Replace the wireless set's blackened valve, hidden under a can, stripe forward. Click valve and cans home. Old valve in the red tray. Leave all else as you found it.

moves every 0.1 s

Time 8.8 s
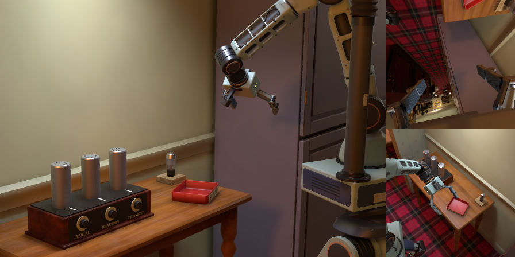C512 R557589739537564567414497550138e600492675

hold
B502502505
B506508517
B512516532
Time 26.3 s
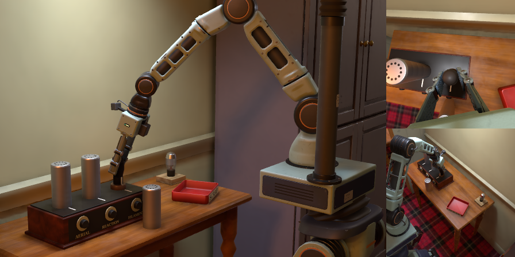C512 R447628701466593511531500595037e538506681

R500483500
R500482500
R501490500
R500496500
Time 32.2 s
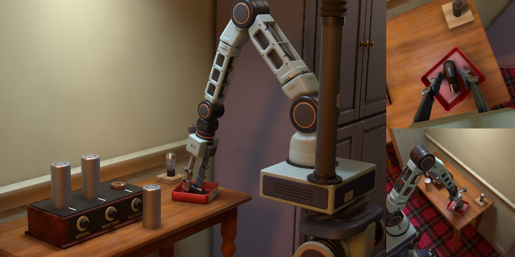C512 R507654749480596520569499572055e548510707

R505467498499491499500
R501471504499485498500
R496477509499480497500
R495482512499477497500
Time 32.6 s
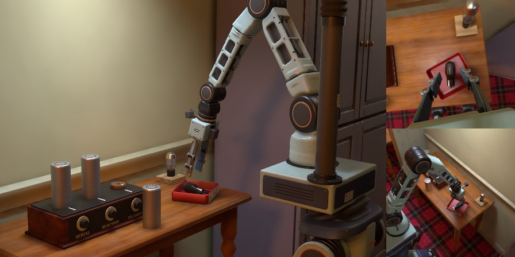C512 R507642751479597514550498587056e560503707

R494487513500475497503e514503515
R492489515500473497500
R490489517499471496503
R490487521499466495500
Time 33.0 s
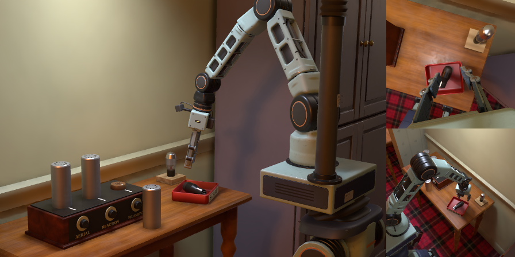C512 R503636758480598504508498600060e566506714

R489487523500463495500
R488488523500462496500
R487490524501461496500
R487493525502460496503
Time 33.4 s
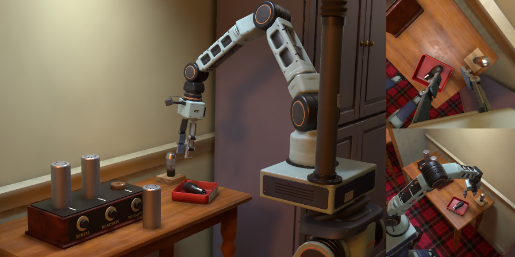C512 R498631768487599495452498588061e567514725

R486495526503460496503
R486497526503461497500
R486498526504462498500
R486500527505461498500
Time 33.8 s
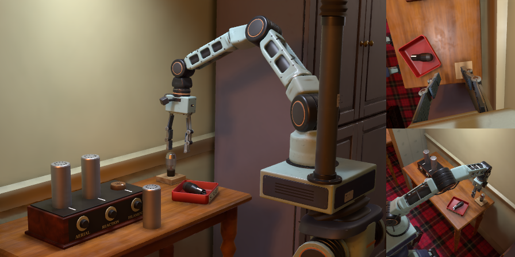C512 R492630780495600494411498545063e562526734

R487500526505462498500
R487500524504465498500
R489500521504470498500
R490500517503475499500
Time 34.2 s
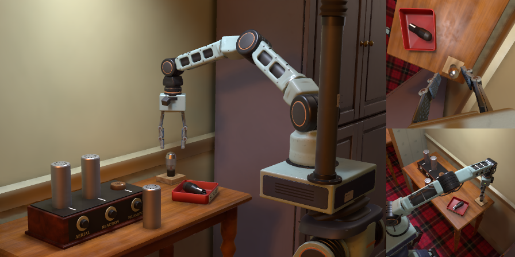C512 R486630790499600498400499497063e555538739

R493500513502482499500
R496500509502488499500
R497500504502493500500
R499500502
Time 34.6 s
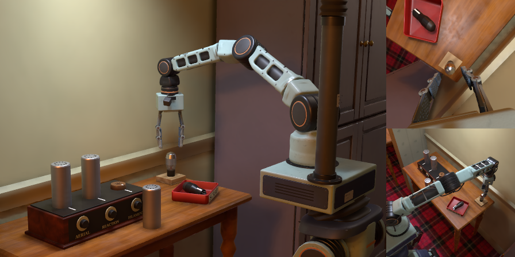C512 R485630793500600500402500481063e552542739

hold
hold
hold
hold
R500506499
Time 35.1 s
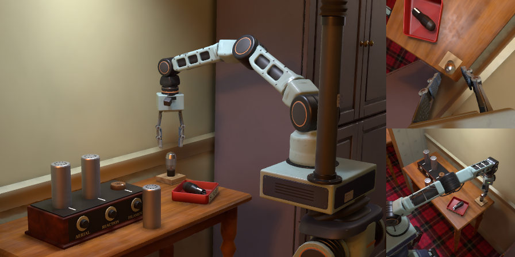C512 R485630794500600500402500481063e552542739

R500513499500500500497
R501521500
R501527500
R502529500
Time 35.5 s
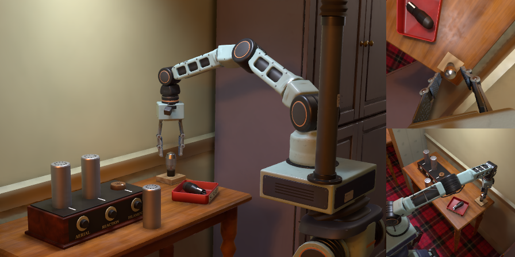C512 R485640793500600500402500481060e552545740

R501529499500500500491
R500521500
R500513500
R500506500
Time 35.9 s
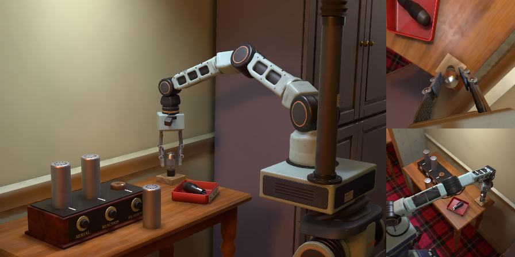C512 R485648793500600500402500481051e551549742

R500502500
hold
R500500500500500500478
hold
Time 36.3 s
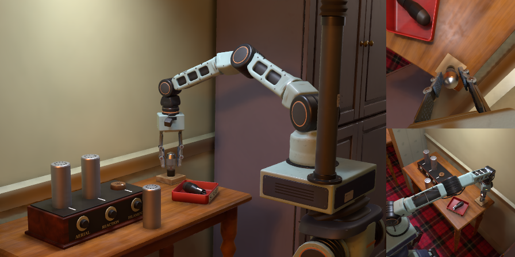C512 R485648793500600500402500481043e551549742

hold
hold
hold
hold
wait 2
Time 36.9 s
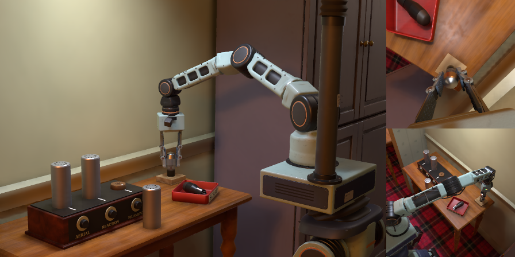C512 R485648793500600500402500481037e551549742

R500493500
R500485500
R500478498500503500500
R498475495500508500500
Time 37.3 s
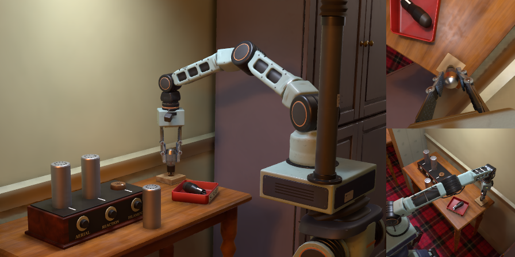C512 R485643793500600500401500483037e551546741

R496474491500515500500
R494473486499522500500
R492469482500529500500
R490464478500535500500
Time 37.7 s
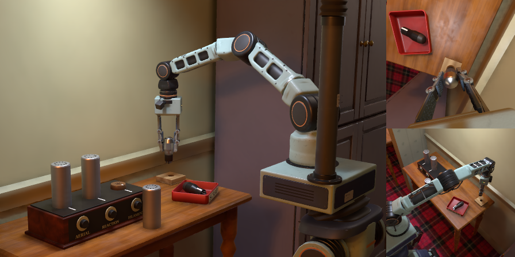C512 R483630787500600500401500515037e551537736

R489466472500537501500
R487472468500539501500
R485481464499540500500
R482488459499541500500
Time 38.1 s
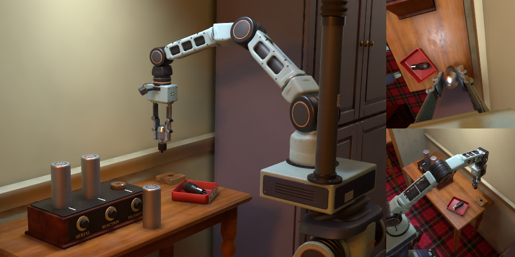C512 R477618773500600500425500567037e548526726

R481495456500541500500
R480498455500540501500e490486477
R480500455499539501500
R481500454499540500500
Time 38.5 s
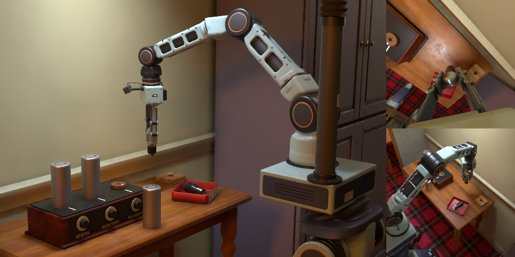C512 R469617754500600500477500597037e543519716

R480499454500540500500
R480499454500540501500
R481500454500540501500
R481500454500540500500
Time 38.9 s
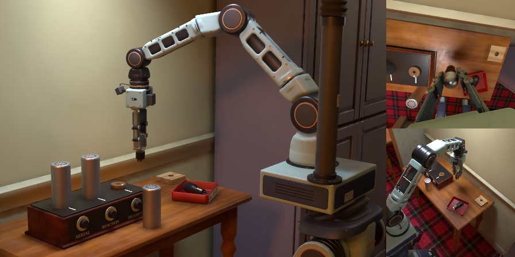C512 R461617734500600500536500593037e537516704

R479500454500540501500
R480499455499540501500
R482499458499538501500
R483500461500534501500
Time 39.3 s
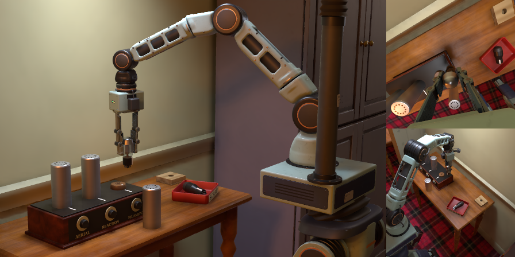C512 R452617714500600500582500557037e531515692

R486500466500529501500
R489500473500523500500
R493500483499516500500
R495500490499510500500
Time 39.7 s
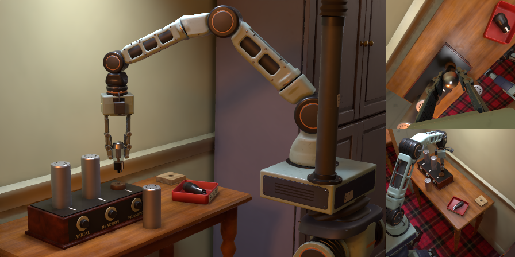C512 R447617702500600500597500525037e528516684

R498499495
hold
R500500500
hold
hold
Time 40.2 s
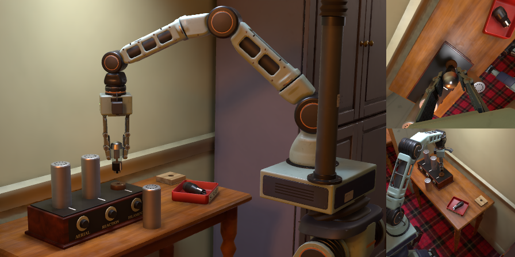C512 R447617701500600499598500521037e527516684

R500500500501501500500
hold
R500500500500500500500
hold
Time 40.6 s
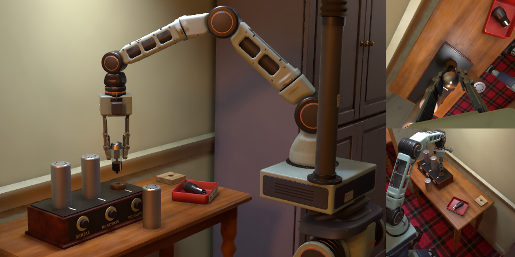C512 R447617701500600500598500520037e527516683

R500501500
R502507500500501501500
R503514499500502501500
R502519500
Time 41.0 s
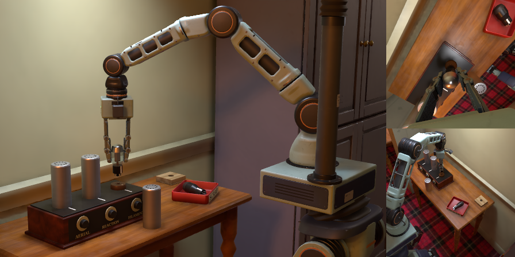C512 R447620700499600500598501519037e527516684

R501521500
R500518500
R500513500
R500512500
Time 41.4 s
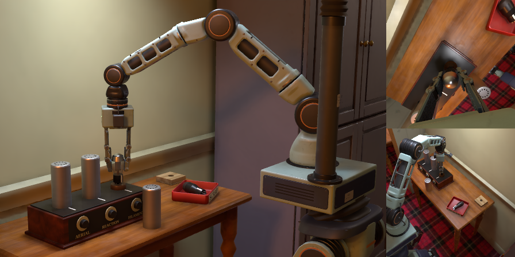C512 R448627700499600500598501519037e525518684

R500514501
R500517501500500500500
R500517501
R500516500
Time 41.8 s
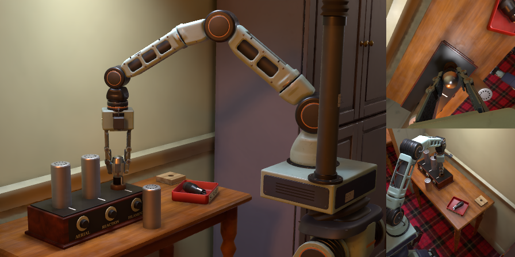C512 R447628700499600500598501518037e525519684

hold
hold
R501508500
R501502499499500500518
R501500499
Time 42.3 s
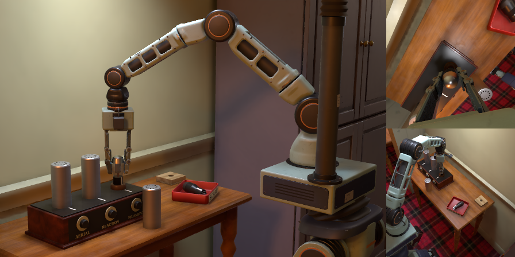C512 R448628700499600500598501518038e525519684

hold
hold
hold
hold
R499498500
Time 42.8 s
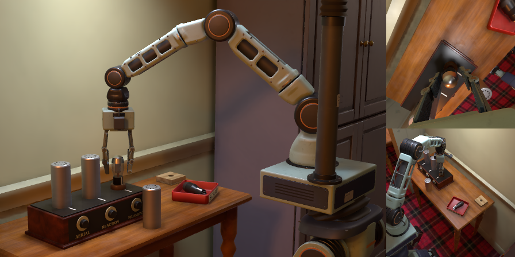C512 R448628700499600499598501518056e525519684

R500491499
R501482497501500500507
R503471494501499500500
R505466491501496500511
